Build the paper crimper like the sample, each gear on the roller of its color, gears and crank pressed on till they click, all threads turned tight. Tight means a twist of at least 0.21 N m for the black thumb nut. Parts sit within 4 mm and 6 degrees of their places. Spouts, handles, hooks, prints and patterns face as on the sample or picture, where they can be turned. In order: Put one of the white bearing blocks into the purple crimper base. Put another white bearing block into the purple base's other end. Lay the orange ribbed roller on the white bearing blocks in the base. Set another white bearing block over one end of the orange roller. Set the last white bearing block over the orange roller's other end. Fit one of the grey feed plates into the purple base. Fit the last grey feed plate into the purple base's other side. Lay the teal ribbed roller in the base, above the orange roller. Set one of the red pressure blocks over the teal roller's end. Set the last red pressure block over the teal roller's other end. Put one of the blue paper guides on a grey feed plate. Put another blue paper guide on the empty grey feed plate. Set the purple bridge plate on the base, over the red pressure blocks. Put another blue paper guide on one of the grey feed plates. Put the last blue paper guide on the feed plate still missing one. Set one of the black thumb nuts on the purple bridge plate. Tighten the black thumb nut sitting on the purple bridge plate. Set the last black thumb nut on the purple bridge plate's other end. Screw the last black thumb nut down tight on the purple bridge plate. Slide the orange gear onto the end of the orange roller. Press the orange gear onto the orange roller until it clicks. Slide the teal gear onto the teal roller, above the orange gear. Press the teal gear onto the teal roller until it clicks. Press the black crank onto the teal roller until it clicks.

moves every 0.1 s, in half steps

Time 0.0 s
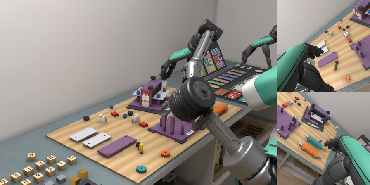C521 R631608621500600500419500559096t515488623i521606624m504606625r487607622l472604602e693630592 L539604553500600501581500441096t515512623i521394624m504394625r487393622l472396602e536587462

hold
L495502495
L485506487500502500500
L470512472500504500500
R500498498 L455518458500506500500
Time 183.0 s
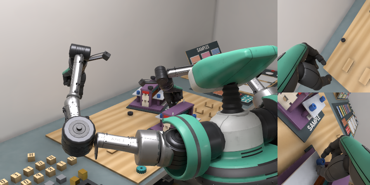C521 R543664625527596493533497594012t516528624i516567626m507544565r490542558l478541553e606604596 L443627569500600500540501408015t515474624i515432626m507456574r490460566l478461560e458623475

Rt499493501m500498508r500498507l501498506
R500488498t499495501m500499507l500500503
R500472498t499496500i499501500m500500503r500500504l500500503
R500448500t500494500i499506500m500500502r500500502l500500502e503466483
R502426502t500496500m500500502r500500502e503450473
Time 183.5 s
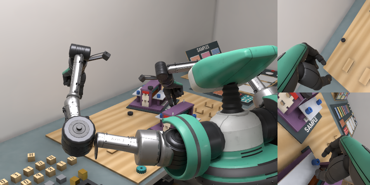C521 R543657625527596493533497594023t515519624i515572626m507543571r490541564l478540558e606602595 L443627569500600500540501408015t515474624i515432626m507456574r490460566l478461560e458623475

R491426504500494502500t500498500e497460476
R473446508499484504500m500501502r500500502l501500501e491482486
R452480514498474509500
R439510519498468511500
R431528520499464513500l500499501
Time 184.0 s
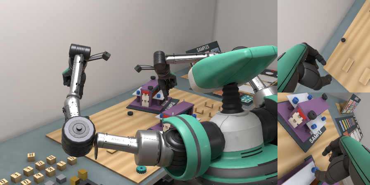C521 R533650628522597496515500599025t515519624i515575626m507544574r490541566l479540559e604598592 L443627569500600500540501408015t515474624i515432626m507456574r490460566l478461560e458623475

R427532521499460513500
R427534521499460513500
R427534523499460513500
R427534523499460513500
R427534523499460515500
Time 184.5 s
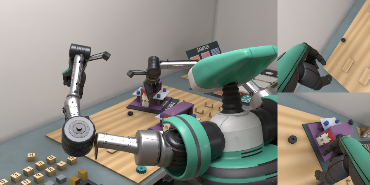C521 R514658634513599500480502598025t515519624i515575626m507544574r490540566l478539560e598606594 L443627569499600501540501408015t515474624i515432626m507456574r490460566l478461560e458623475

R427534521497460515500
R429534523497460515500
R433534522499462513500
R437530519499466513500
R448524517500472510500
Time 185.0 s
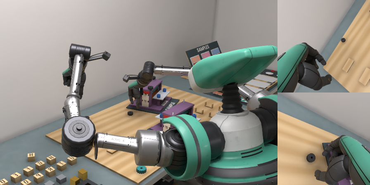C521 R496666640503600500450501586025t515519624i515575626m507544574r490540566l478539560e591617594 L443627569499600500540501408015t515474624i515432626m507456574r490460566l478461560e458623475

R464518512500480508500
R481510506
hold
R498500500500498502500
R500500500
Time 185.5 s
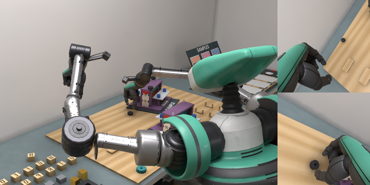C521 R493668641500600500444500583025t515519624i515575626m507544574r490540566l478539560e588621593 L443627569500600501540501408015t515474624i515432626m507456574r490460566l478461560e458623475

hold
hold
R500506500
R500516500
R500530500
R500540500500502498500t500501500i500498500
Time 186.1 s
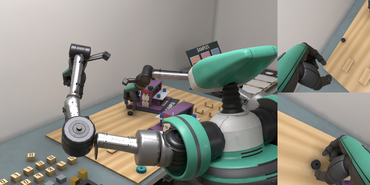C521 R493671641500600500443500582025t515519624i515575626m507544574r490540566l478539560e588622593 L443627569500600501540501408015t515474624i515432626m507456574r490460566l478461560e458623475

R500540500t500505500i500494500
R500532500i500494500e498508498
R502518500t500505500i500493500
Rt500504500i500493500
Rt500504500i500493500
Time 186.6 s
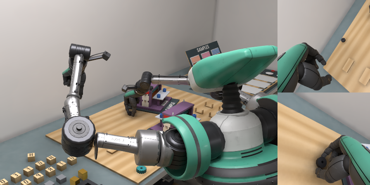C521 R493678642501600500444500583016t515524624i515567626m507544574r490540566l478539560e587625593 L443627569500600501540501408015t515474624i515432626m507456574r490460566l478461560e458623475

Rt500505500i501493500
Rt501504499i501495498
Rt501509497i502489496m500500498r500500498l501501498
Rt501516496i502485495m500500497r500500497
R500490500t501517495i502485495m500500497l501501497
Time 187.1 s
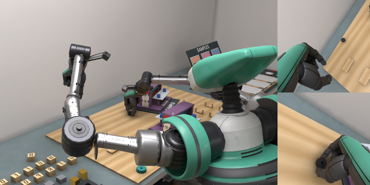C521 R493678642501600500444500583012t515526624i515563625m507544572r490541565l479539558e587625593 L443627569500600500540501408015t515474624i515432626m507456574r490460566l478461560e458623475

R500476500t502517496m500500497r500500497
R505454497m500500497r500500497l501500498
R513436495m500500497r500500497l500500498
R537432490500498500500m500500497r500500497l500500498
R562442485500496500500
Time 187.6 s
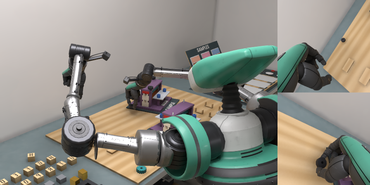C521 R496667640501600500444500583012t514527624i515563625m507544568r490540561l479540555e591619595 L443627569500600501540501408015t515474624i515432626m507456574r490460566l478461560e458623475

R583450479498494502500m500500497r500501497l500501498e601448534
R593454477498494500500e608452527
R597454476t503516496m500500497r500501497l500501498
R597456476500496498500
R595456476500494500500
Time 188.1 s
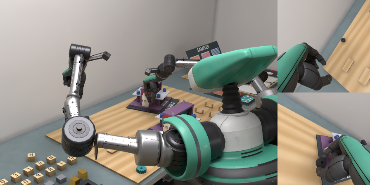C521 R518655635500600501441499580012t515526624i515563625m507544564r490541557l478541552e618609601 L443627569500600501540501408015t515474624i515432626m507456574r490460566l478461560e458623475

R597458476498494498500m500501499r499501499l500501499
R597456476498494498500
R597456476e596492488
R593458477498496498500e590494483
R587462478498496498500e584498481
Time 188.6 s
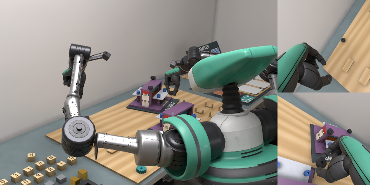C521 R542645628500600500437499578012t515526624i515563625m507545563r489542556l478542551e643606599 L443627569500600501540501408015t515474624i515432626m507456574r490460566l478461560e458623475

R576482480500496498500e572508483
R560508484500496498500e559518488
R537528492e537516492
R516532497e518514498
R502522500e506508501
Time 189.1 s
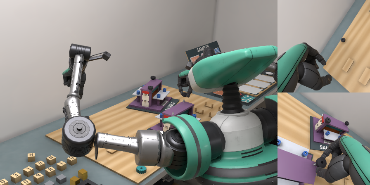C521 R555647625500600500435500576012t515526624i515563625m507545563r489542556l478542551e655609596 L443627569500600500540501408015t515474624i515432626m507456574r490460566l478461560e458623475

R500510500
hold
hold
hold
R498502500
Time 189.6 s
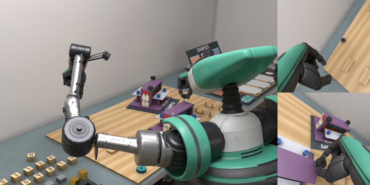C521 R555648625500600500435500576012t515526624i515563625m507545563r489542556l478542551e656610596 L443627569500600501540501408015t515474624i515432626m507456574r490460566l478461560e458623475

R496506503
R498510502
R500510502
R500510500
R500510500
